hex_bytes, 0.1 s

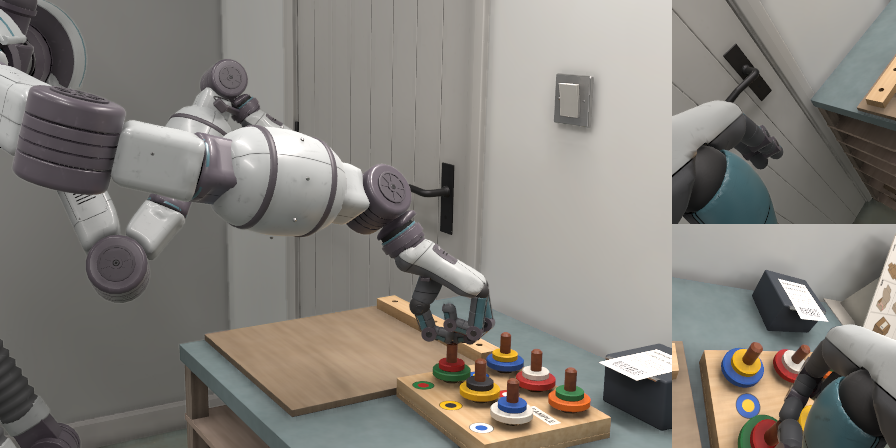R 175 486 1310, 1 100 0, 96 -1 -28, 0, tips 24 48 130, 28 64 131, 9 54 84. L -114 365 1927, 1 100 0, -100 1 -2, 119, tips 21 13 152, 30 -130 154, 6 -130 154. Base. Camera 571, 0 22 97, 100 0 0

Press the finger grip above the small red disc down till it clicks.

7FE7FE7C0800800800FFF7F57AC8167EE85E8187F380081D800800800800800800000800800800800800800800800800800800800
